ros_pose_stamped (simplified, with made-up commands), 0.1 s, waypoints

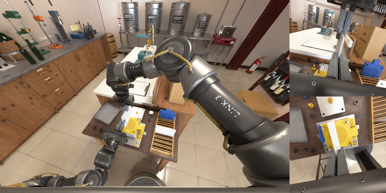R 504 119 1116, 0 0 -100, -26 -97 0, 3. L 439 136 1075, 96 -26 1, -26 -96 0, 3. Base. Head 0 46. Camera 131 0 1616, 70 0 -72, 0 -100 0
right_pose: {position: {x: 0.5038, y: 0.1188, z: 1.1165}, orientation: {x: 0.991, y: -0.132, z: 0.002, w: 0.002}}
right_gripper: {position: 0.0027}
left_pose: {position: {x: 0.4391, y: 0.1363, z: 1.0747}, orientation: {x: 0.698, y: -0.093, z: 0.703, w: 0.095}}
left_gripper: {position: 0.0030}
base: {forward: 0.0000, left: 0.0000, turn_left: 0.000}
head: {pan: 0.001, tilt: 0.800}

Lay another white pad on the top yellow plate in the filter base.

right_pose: {position: {x: 0.5047, y: 0.1193, z: 1.1163}, orientation: {x: 0.991, y: -0.132, z: 0.002, w: 0.001}}
right_gripper: {position: 0.0187}
left_pose: {position: {x: 0.4396, y: 0.1356, z: 1.0747}, orientation: {x: 0.699, y: -0.096, z: 0.703, w: 0.090}}
left_gripper: {position: 0.0000}
base: {forward: 0.0006, left: 0.0000, turn_left: 0.000}
head: {pan: -0.014, tilt: 0.800}
